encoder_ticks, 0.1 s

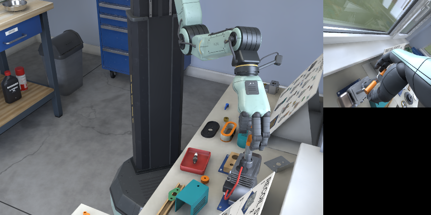R joints -2 28 90 -10 -82 16, 749 5 258, 1 1 -100, 96 -28 0, 72, tips 18 10 148, 31 102 150, 8 102 150, -13 48 80. Torso joints 789. Camera 1486 -505 887, -80 27 -53, 31 95 0
2026,2367,3067,1930,1117,2234,72,18,10,148,31,102,150,8,102,150,-13,48,80,789

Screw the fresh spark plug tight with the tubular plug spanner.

1990,2385,3037,1817,1082,2403,72,20,11,149,31,102,150,8,102,150,-13,48,80,789
